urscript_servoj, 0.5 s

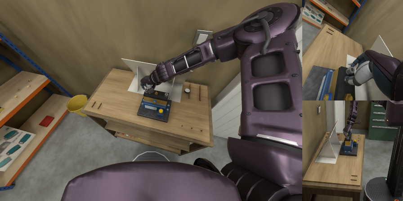R joints 111 18 -136 107 53 -21 68, 487 25 196, 0 0 -100, 64 76 0, 19, tips 13 17 105, 12 61 105, 5 36 62, -8 33 55, -18 33 50. Torso joints 785. Base. Head 0 57. Camera 121 -2 652, 54 0 -84, 0 -100 0
servoj([1.9417, 0.3218, -2.3785, 1.8698, 0.9319, -0.3581, 1.1816])
rq_move(196)
set_thumb([0.013, 0.017, 0.105])
set_index([0.012, 0.061, 0.105])
set_middle([0.005, 0.036, 0.062])
set_ring([-0.008, 0.033, 0.055])
set_little([-0.018, 0.033, 0.050])
set_torso([0.785])
set_base([0.000, 0.000, 0.0000])
set_head([0.0007, 0.9974])

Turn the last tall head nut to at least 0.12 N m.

servoj([2.0309, 0.2050, -2.5708, 1.7860, 1.5276, -0.0375, 0.5114])
rq_move(195)
set_thumb([0.013, 0.017, 0.104])
set_middle([0.006, 0.036, 0.062])
set_ring([-0.008, 0.034, 0.055])
set_torso([0.787])
set_base([0.000, 0.000, 0.0001])
set_head([-0.0009, 0.9967])
